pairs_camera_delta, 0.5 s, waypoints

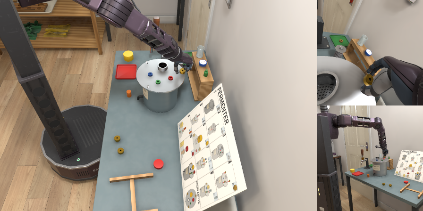R 104 -157 1157, -2 65 76, 89 -34 31, 34, tips 13 16 105, 20 63 106, 5 63 105, -9 34 55, -18 33 50. Base. Camera 1722, 1 -65 -76

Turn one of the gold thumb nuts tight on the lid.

position x=+2 y=+0 z=-3 rotation rx=+0.2 ry=-1.6 rz=-2.8 grip=+1 thumb thumb_x=+0 thumb_y=+0 thumb_z=+0 index index_x=+0 index_y=+0 index_z=+0 middle middle_x=+0 middle_y=+0 middle_z=+0 ring ring_x=+0 ring_y=+0 ring_z=+1 little little_x=+1 little_y=+0 little_z=-1
